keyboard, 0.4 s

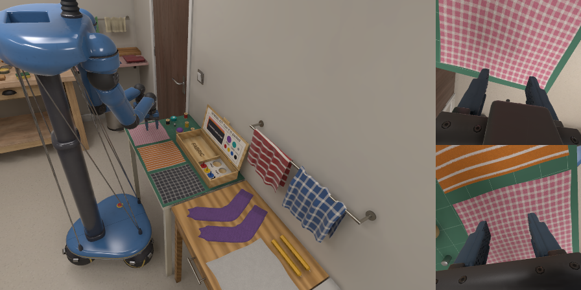R -352 1009 1480, 1 100 -1, -92 0 -39, 57. L -451 1015 1608, 0 100 0, -80 0 -59, 57. Base. Camera 1108, 6 60 80, 99 -10 0

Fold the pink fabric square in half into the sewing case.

R> a12 f12 w1 q6 L> d6 f6 w12 e6
